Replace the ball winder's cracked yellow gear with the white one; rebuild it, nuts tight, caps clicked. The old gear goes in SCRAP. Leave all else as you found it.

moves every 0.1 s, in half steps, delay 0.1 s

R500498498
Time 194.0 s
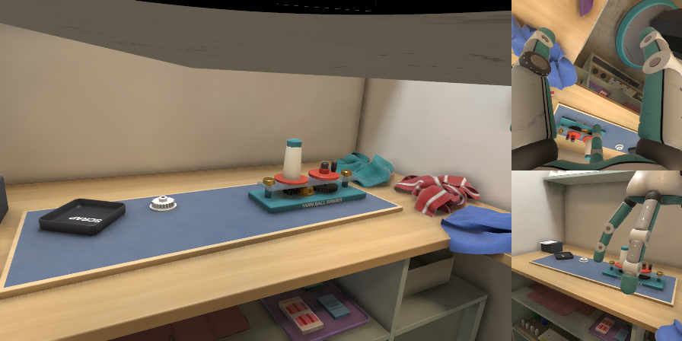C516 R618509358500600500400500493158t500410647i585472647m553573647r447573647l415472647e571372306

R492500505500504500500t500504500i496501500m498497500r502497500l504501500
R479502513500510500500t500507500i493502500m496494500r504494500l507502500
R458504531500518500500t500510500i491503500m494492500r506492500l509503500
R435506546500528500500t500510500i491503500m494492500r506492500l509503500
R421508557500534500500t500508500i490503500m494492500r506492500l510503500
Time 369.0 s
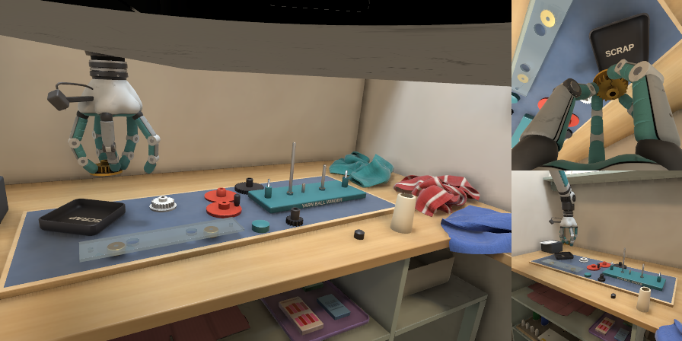C516 R435539393501600500481500598029t500492645i536487647m526536649r492512648l442481647e490411334

R471506486
R490500493
hold
hold
hold
R500512500
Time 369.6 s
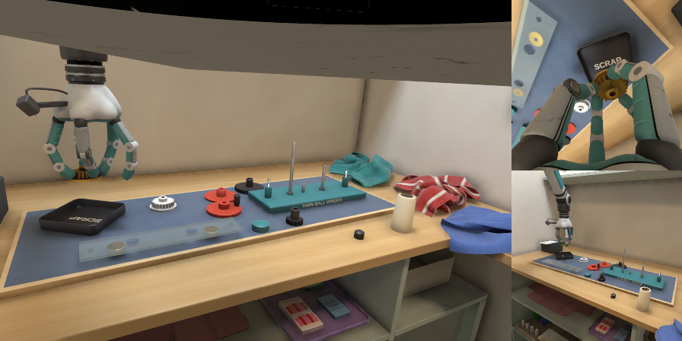C516 R429540390500600500484500599029t500492645i536487647m526536649r492512648l442481647e486414333

R498530502
R496558502
R494576504
R498576500
R502558500
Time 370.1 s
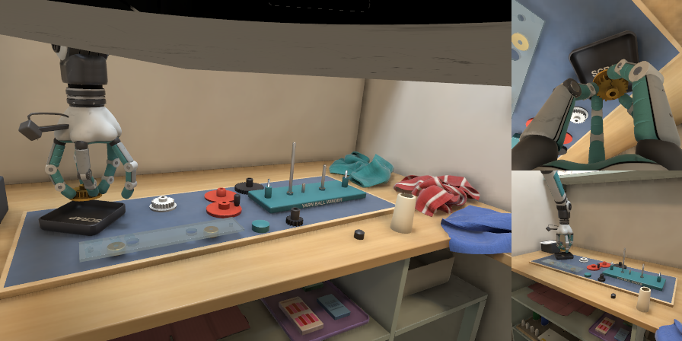C516 R428552391500600500484500599029t500492645i536487647m526536649r492512648l442481647e483424335

R502534498
R504514498
R502502498
hold
hold
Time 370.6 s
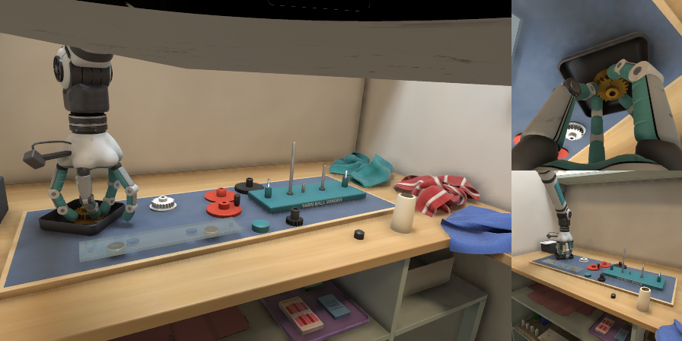C516 R428561391500600501484499599028t500492645i536487647m526536648r492511648l442481647e482430336

Rt500496500i505499500m503504500r498502500
hold
Rt500496500i505498500m504505501
Rt500496499i505498500m504505500r499503500
Rt500496499i505498500m502502500
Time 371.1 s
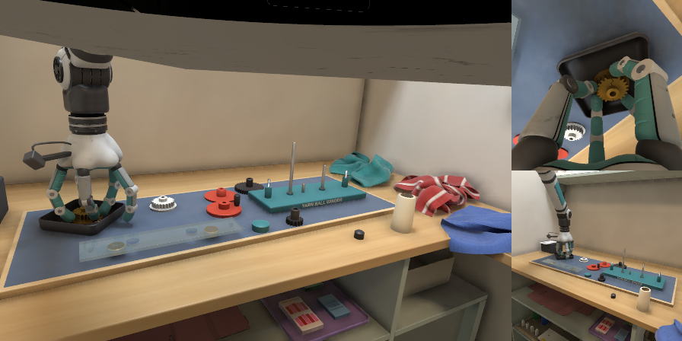C516 R428561391500600501484499599035t500488645i541485647m529540649r492512647l442481647e482431336

Rt500496500m500500499r499503500
Rt500494501m499499500r498503500
Rr498503501
Rr496504502
Rr495505503
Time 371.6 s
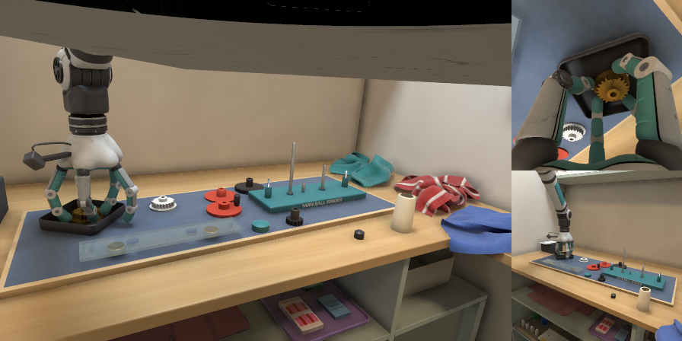C516 R428561391500600500484500599042t500480645i545484647m530541648r491514646l442481647e482431336

Ri501500500r495505503
Rt500498501i502500500m500500499r498503500
R502494498t500497502m500501499r498502500
R502484498i502500500m501501499r498502500
R504468498t500498501m500501499r499502500
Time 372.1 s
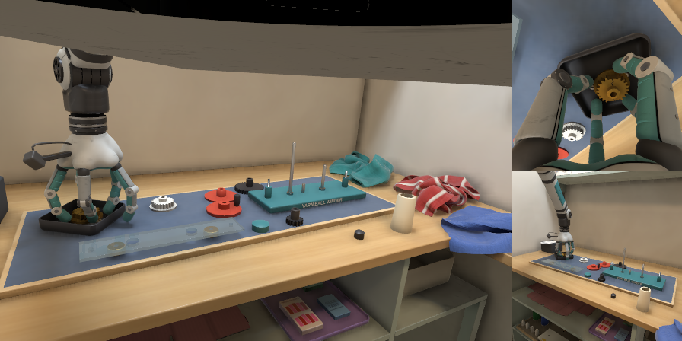C516 R428561391500600500484500599049t500477646i547484647m530541648r486519648l442481647e482431336

R508450501500492500500m500500499
R517438509500484500500t500499500
R534440524500474500500r500500499
R552452535500468500500
R565464542500466500500
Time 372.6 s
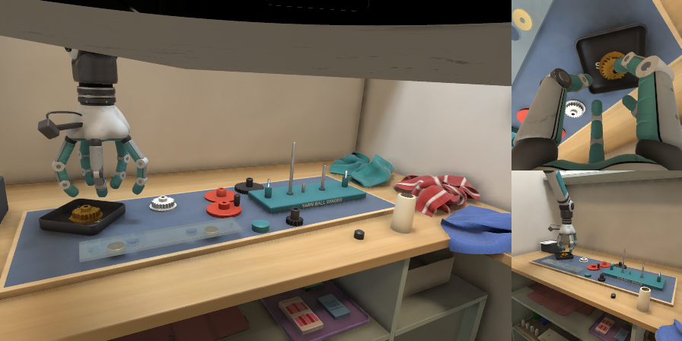C516 R433548395500600501470499595051t500476647i548484647m530541647r485521648l442481647e486421336

R567472546500466500500r500499499
R567476548500466498500
R567476546500466498500
R567476546500468500500
R565478542500470500500
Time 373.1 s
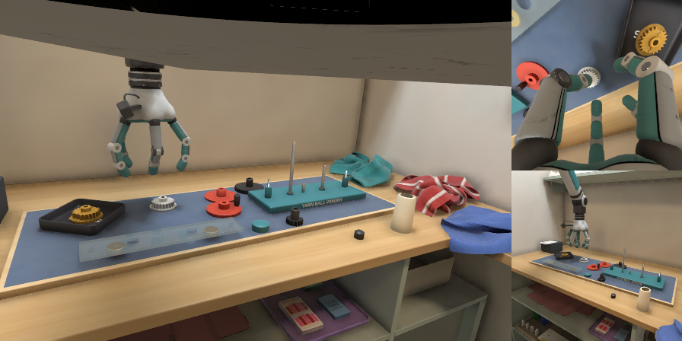C516 R450541407500600500441500581050t500476647i548484647m530541647r485520647l442481647e495415341

R550484533500476500500
R533488522500482500500
R517492509
R506494502
hold
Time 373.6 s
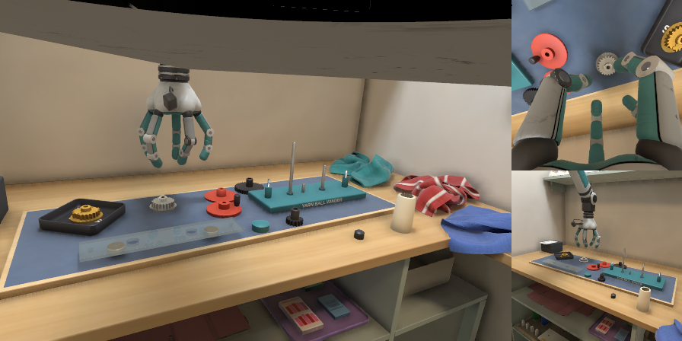C516 R460538414500600500429500570050t500476647i548484647m530541647r485520647l442481647e502414344

hold
R502510498
R500526498
R496550498
R494570500
R496582498
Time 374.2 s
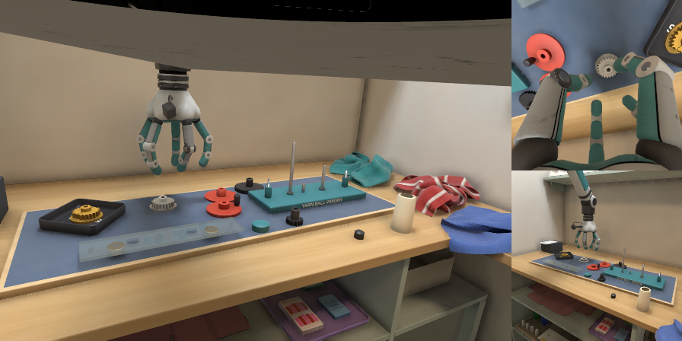C516 R459544414500600500429500571050t500476647i548484647m530541647r485520647l442481647e501418346

R500578498
R502558498
R502536498
R502514498
hold
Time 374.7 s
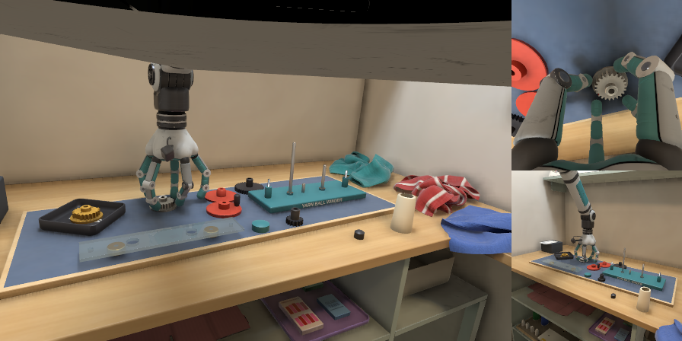C516 R458562415500600500429500571050t500476647i548484647m530541647r485520647l442481647e498431349

hold
hold
Rt500504500i495502499m498496500r502498500
Ri495502500m498497500
Rt500504500m498497500r502498500
Rt500504500i496502500m498497500r502498500
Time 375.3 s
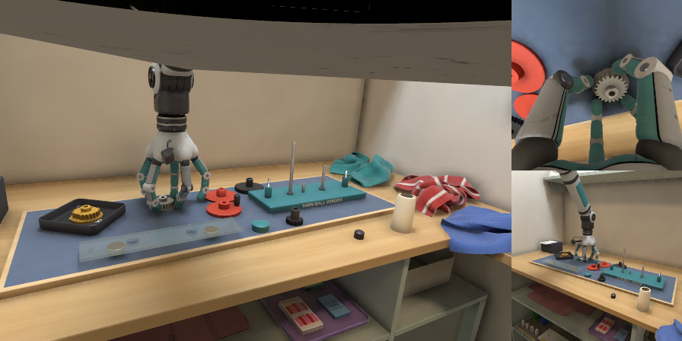C516 R458562415500600500429500571045t500479647i544485647m528539647r487518647l442481647e498432349

Rt500504500i496502500m498497500r502498500
Rt500504500i496502500m498497500r502498500
Rt500504500i496501500m498497500r502497500
Rt500505500i495501500m497497500
Rt500503500m497497500r502497500
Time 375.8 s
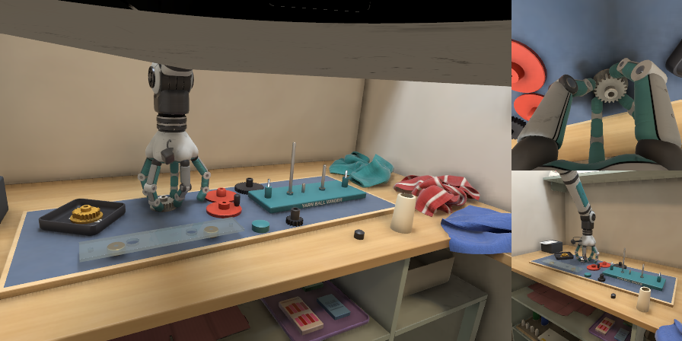C516 R458562415500600500429500570035t500485647i539487647m525535647r489515647l442481647e498432349

Rt500503499i495502499
Rt500504498i494503498m498496500r502498500
Rt500505497
R502496498t500506497m498495499
R502484498t500507497m498494499r503498500
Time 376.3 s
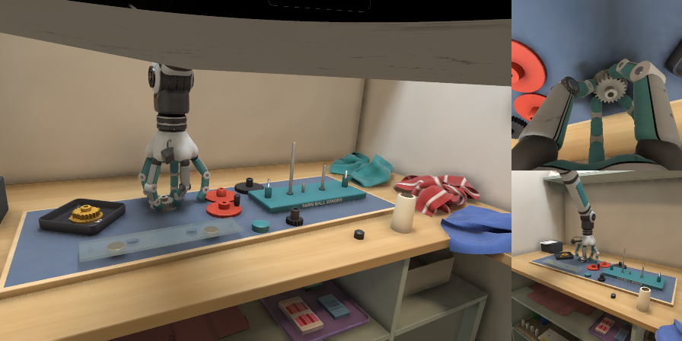C516 R458562415500600500429500570034t500487647i538488647m525535648r489515649l442481647e498432349

R506466500m498493498
R518442503
R537426508
R561426514
R581436521
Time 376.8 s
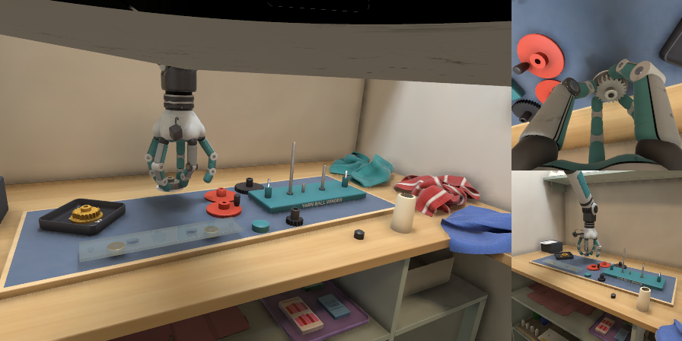C516 R463550416500600500429500570033t500489647i537488647m525536648r489516650l442481647e501422348

R594442524
R596446526
R596448524
R596448524
R596446524
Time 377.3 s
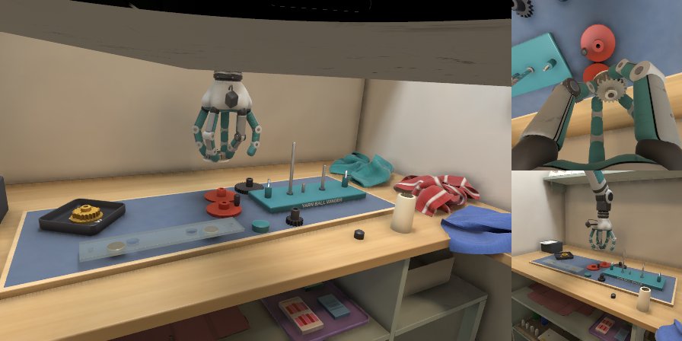C516 R488535423499600500429500570033t500489647i537488647m526535648r489516650l442481647e515409348

R596446524
R596448524
R596450526
R598456526
R602464528
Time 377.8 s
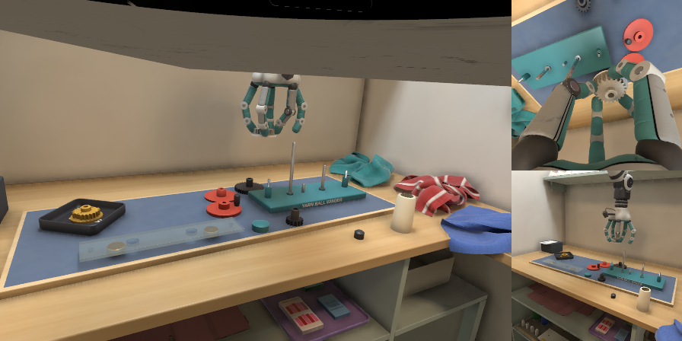C516 R513522430499600500429500570033t500489647i537488647m526535648r489516650l442481647e528401347

R602480526
R596496524
R569520518
R541542509
R516572501
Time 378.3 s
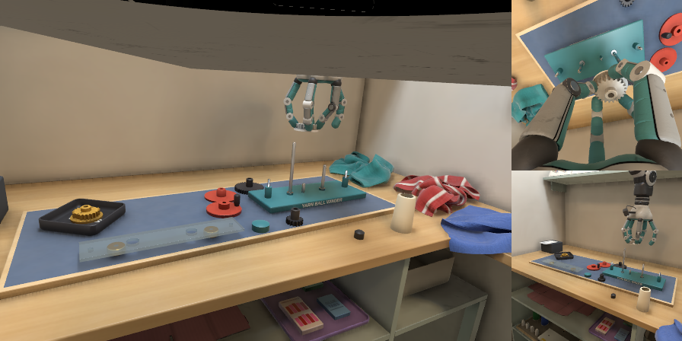C516 R536522437499600500429500570033t500489647i537488647m526535648r489516650l442481647e539403350

R504592498
R500602498
R500596498
R500574498
R502546498
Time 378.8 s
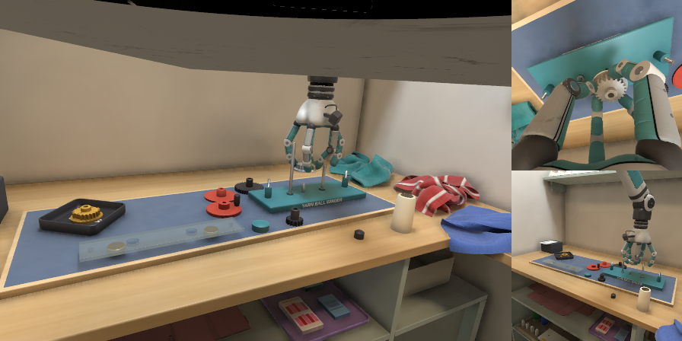C516 R537546437500600499429500570033t500489647i537488647m526535648r489516650l442481647e540417357

R502520498
hold
hold
hold
R500500496
R499504492
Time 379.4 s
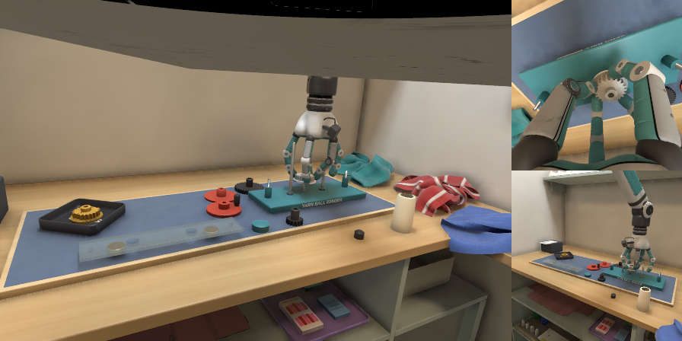C516 R537551437500600500429500571033t500489647i537488647m526535648r489516650l442481647e540422359

R500510494
R502514498
R502510498
hold
hold
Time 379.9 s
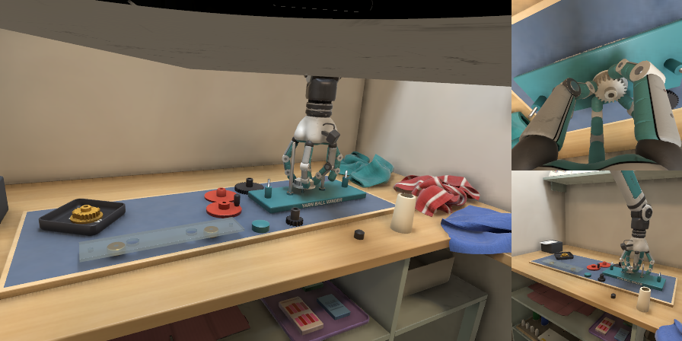C516 R536553436500600500429500571033t500489646i537488647m525535647r489516650l442481647e540423359

hold
R502502498
R502508498
R502512498
R502514498
R502514498
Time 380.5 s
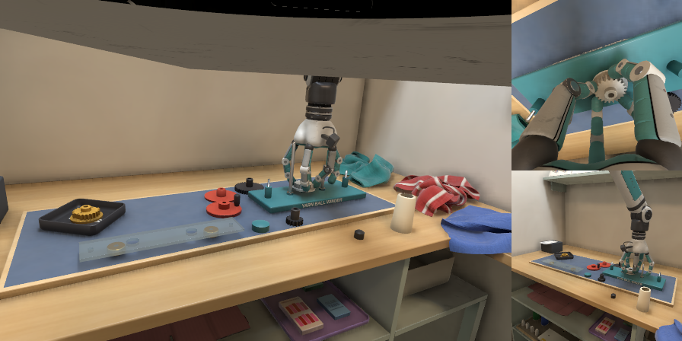C516 R536556436500600500429500571033t500489646i537488647m525535647r489516650l442481647e540425360

R502512498
hold
Rt500498500i497502499m498496499r502498499
Rt500497500i495503499
Rt500497500
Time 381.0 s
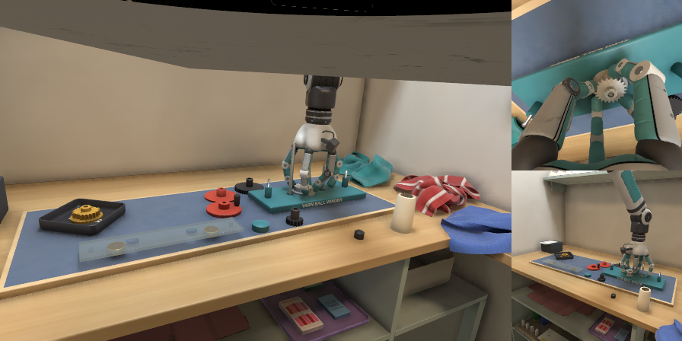C516 R536557436500600500429500570033t500488647i538487647m525534647r489515650l442481647e540426360

Rt500497499i504500500m503504500r498503500
Rt500497499
Rt500496499m503505500
Rt500496499i504498500m503504500r498504501
Rt500495500i504498500m501502500r498503502
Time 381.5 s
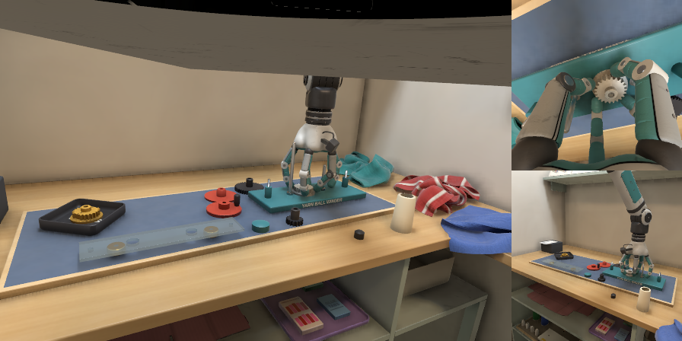C516 R537558436500600500429500571041t500482646i541487647m528538647r488517649l442481647e540426360

Rt500493501i504498500r500501501
Ri504498500r501498500
Rt500497501r502498500
Ri502499500r502497500
hold
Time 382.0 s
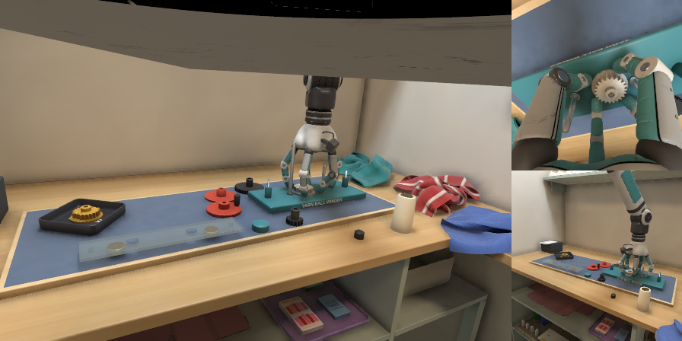C516 R537558436500600500429500571047t500475647i546484647m529540647r488517650l442481647e540426360

Rr502498499
Rr501499499
Rr499501500
Rr499503500
R500496498t500490500i487505500m492489500r491512497l520507501
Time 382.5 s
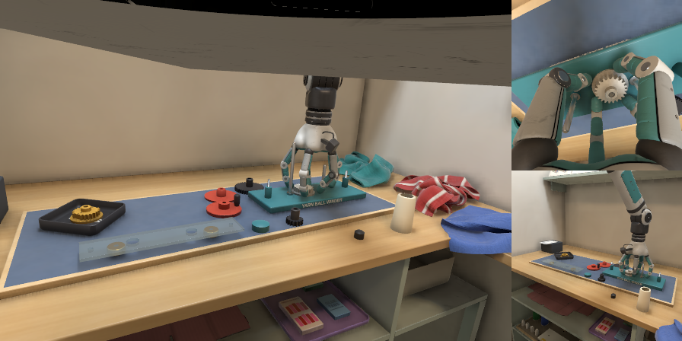C516 R537558436500600500429500571047t500475647i547484647m529540647r488516650l442481647e540426360

R500482498t500486500i490504500m494492500r486519495l521507500
R502460498t500485500i496502499m498497499r487518496l513505499
R502428498t500487500i505499499m503503499r491513499l502501499
R500402496500502500500t500489500i509497500m505507500r493509501l497500499
R498388494500512500500t500489500i510496500m506509500r494508501l493498499
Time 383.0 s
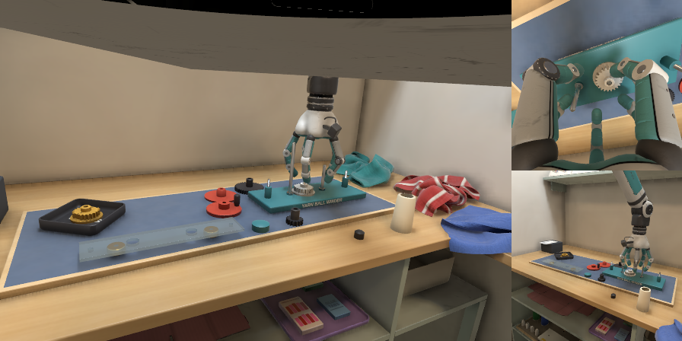C516 R537547436500600500429500571072t500456647i541487647m526535647r474536646l455485647e540420358

R497388490500522500500t500492500i508497500m505507500r495506501l492498499
R495400478500526500500r497504500l495499500
R490422463500528500500
R480460437498530500500
R471496416498530500500i501500500l501500500
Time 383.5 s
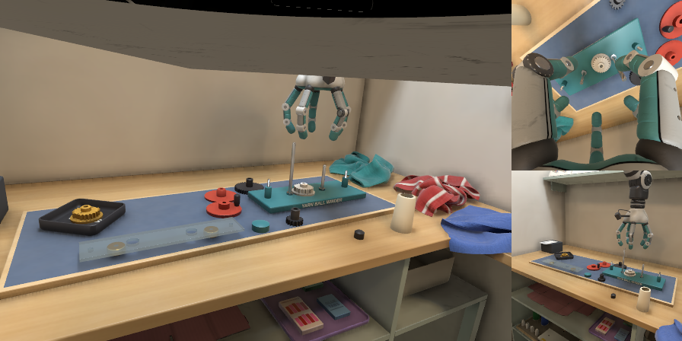C516 R534522430500600501446499584091t500447647i550483647m531543647r468543647l448484647e539401348

R466530408500532500500
R466552410500534500500
R471564416498534500500
R473564424498532502500
R480550441500524502500
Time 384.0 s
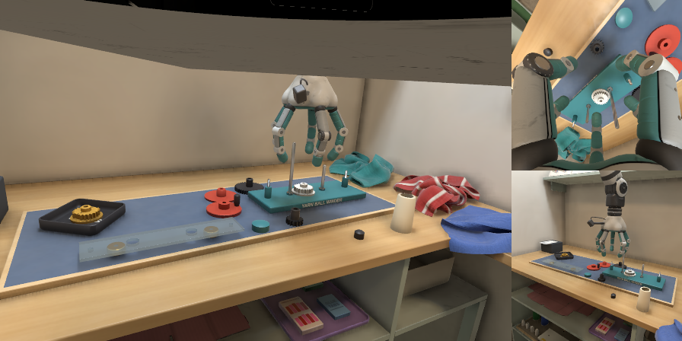C516 R525534407500600500474500597091t500446647i551483647m532543647r468544646l449483647e534393342

R489532459500516500500
R497514480
hold
R502498498
hold
R502498498t500502500i498501500m499499500r501499500l502500500
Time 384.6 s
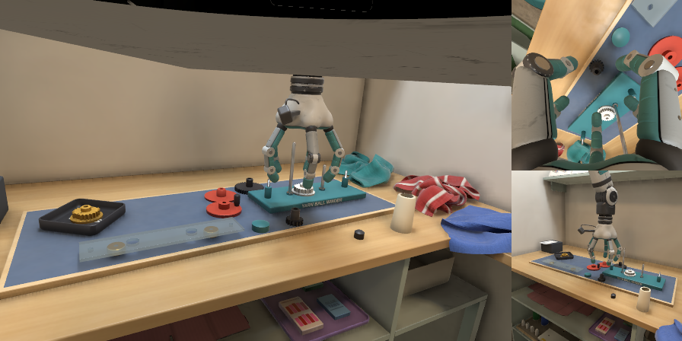C516 R523540400500600500484500599091t500446647i551483647m532543647r468544646l449483647e532394342

R502504498t500506500i495502500m497496500r503496500l505501500
R502512498t500509500i492503500m495493500r505493500l508503500
R502524498t500510500i490503500m494491500r506491500l510503500
R502536498t500511500i489503500m493491500r507491500l511504500
R502548498t500511500i489503500m493490500r507491500l511504500
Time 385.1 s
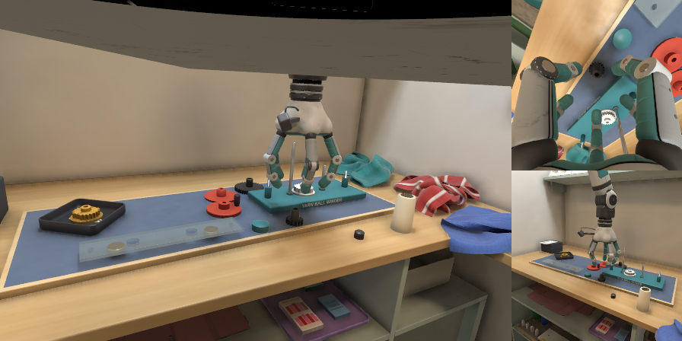C516 R523544400500600500484500599072t500457647i542486647m526536647r474536647l457486647e532396344

R502554498t500511500i489504500m493490500r507491500l511504500
R502550498t500511500i489504500m493490500r507490500l511504500
R502542498t500511500i489504500m493491500r507490500l511503500
R502528498t500511500i489504500m493491500r507490500l511503500
R502516498t500511500i488504500m493491500r507490500l512504500
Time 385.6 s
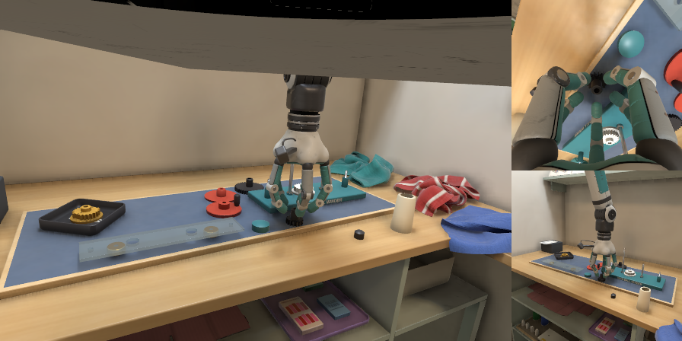C516 R523557400500600500484500599037t500475647i526492647m516522647r484522647l474491647e531405350

R502506498t500511499i488504499m493490499r507490499l512504499
Rt500506499i489503499r507490499l512504499
Rt500506499i494502499m496495499r504495499l506502499
Rt500501499i498500499m499499499r501499499l502500499
R502496498t500505497i493503495m496494496r504494495l507502495
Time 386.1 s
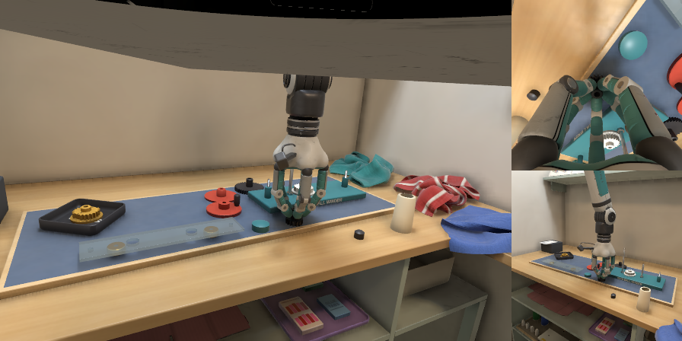C516 R523559400500600500484500599014t500486647i515495648m509513647r491512648l486495648e531407351

R502484498t500508495i487504492m492489492r508489492l513504492
R502466500t500511494i484505490m490487491r510487491l515505491
R503438510
R504416524t500510495m491488492
R503406540
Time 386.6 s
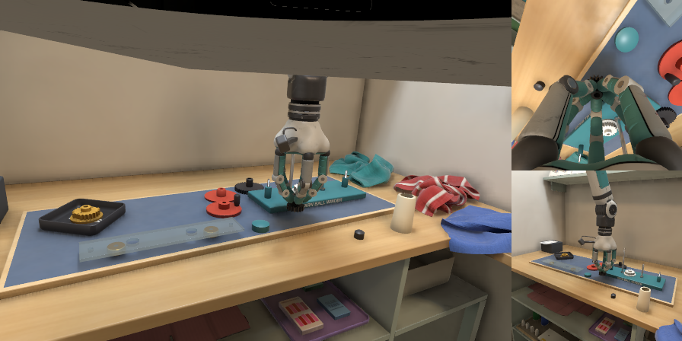C516 R523549401500600500483500599012t500487646i513495646m508511646r491511646l487496646e531402348

R503408552l515504491
R504412560
R504414562
R502418564
R502428562
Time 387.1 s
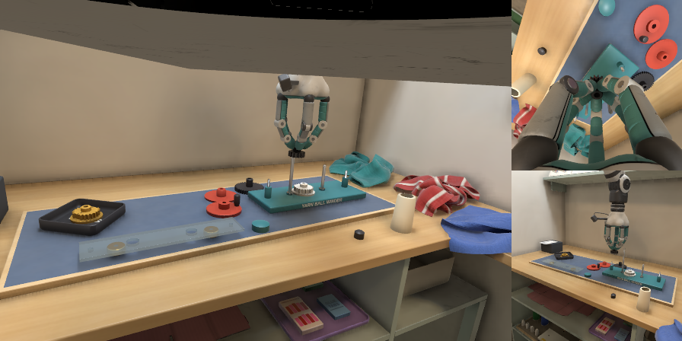C516 R523526416500600500484500599012t500487646i513495646m508511646r491511646l487496646e533394342

R504458560
R503490554
R502514534i486506491r510489491l515503491
R503522514
R502514500
